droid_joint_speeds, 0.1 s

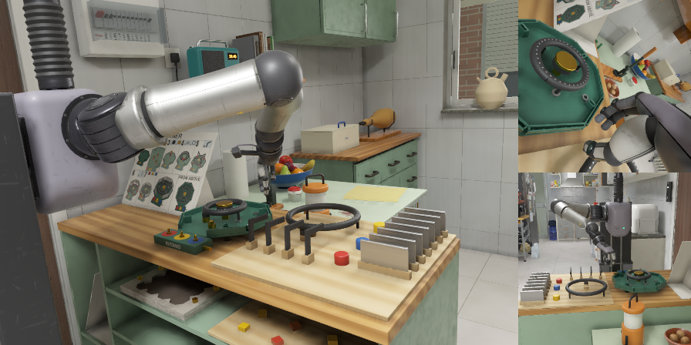R joints 116 56 50 110 -86 -31 6, 501 -114 130, 0 2 -100, 71 70 1, 26, tips 13 20 104, 20 59 105, 5 58 105, -8 34 56. Torso joints 837. Base. Camera -287 -789 390, 74 65 -20, 65 -76 -8

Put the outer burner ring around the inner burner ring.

[-0.18, 0.05, 0.22, -0.21, 0.62, -0.26, -1.11, 0.68, 0.000, 0.000, 0.000, 0.000, 0.000, 0.000, 0.000, 0.000, 0.000, 0.000, 0.000, 0.000, 0.000, 0.000, 0.000, 0.00]
